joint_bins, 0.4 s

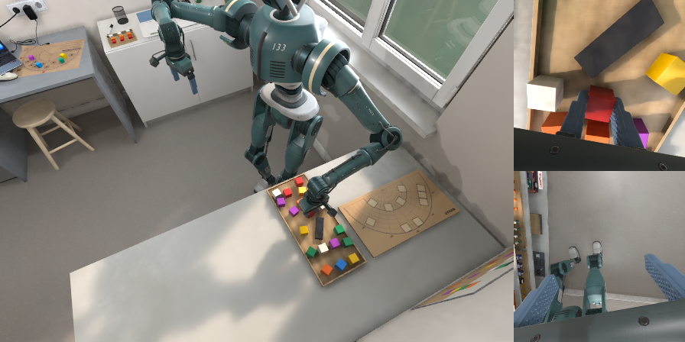R joints 103 62 -87 127 -76 98 -114, 348 -229 355, 0 0 -100, 0 -100 0, 110. L joints -18 55 -4 107 50 -80 89, 300 415 29, 0 0 -100, 95 -30 0, 29. Torso joints 484. Base. Camera 763 606 1050, -37 -40 -83, -70 72 -3

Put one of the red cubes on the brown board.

128 128 128 128 128 128 128 255 87 146 168 153 147 127 126 44 128 128 128 128
